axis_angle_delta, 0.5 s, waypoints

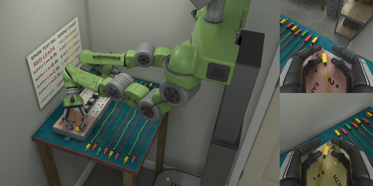R 544 -248 67, -36 -61 -71, -86 52 0, 23, tips 18 -20 147, 18 19 147, -18 19 146, -18 -20 147. L 545 207 67, -37 60 -71, 86 52 -1, 24, tips 18 20 147, 18 -20 147, -18 -20 146, -18 20 146. Base. Camera -68 1014 1092, 27 -72 -64, -93 -36 2

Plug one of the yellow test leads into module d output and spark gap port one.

right position: -0.2 -0.1 0.1; rotation: 0.81 0.37 -0.45 0.1; gripper: 2.3; thumb: 0.0 0.0 0.0; index: 0.0 0.0 0.0; middle: 0.0 0.0 0.0; ring: 0.0 0.0 0.0
left position: 0.0 0.0 0.0; rotation: 0.79 -0.59 -0.14 0.1; gripper: 2.4; thumb: 0.0 0.0 0.0; index: 0.0 0.0 0.0; middle: 0.0 0.0 0.0; ring: 0.0 0.0 0.0
base: 0.0 0.0 0.0
